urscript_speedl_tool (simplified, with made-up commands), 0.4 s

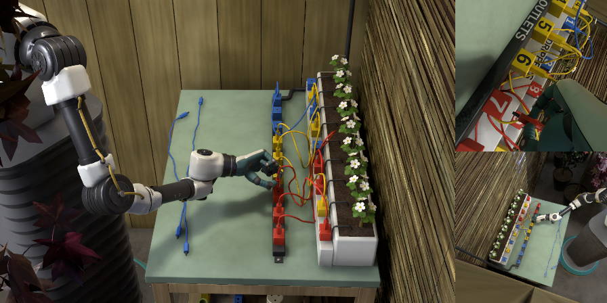R 106 1151 1211, 83 25 -50, 50 5 86, 1, tips 19 35 106, 18 57 108, 6 46 63, -10 43 56, -22 42 51. Base. Camera 1242, -2 65 76, 100 4 0

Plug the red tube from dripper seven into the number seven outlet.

speedl(in_tool([0.032, 0.003, 0.007, 0.01, 0.00, -0.01]), a=5)
rq_move(255)
set_thumb([0.000, 0.000, 0.000])
set_index([0.000, 0.000, 0.000])
set_middle([0.000, 0.000, 0.000])
set_ring([0.000, 0.000, 0.000])
set_little([0.000, 0.000, 0.000])
set_base([0.000, 0.000, 0.000])
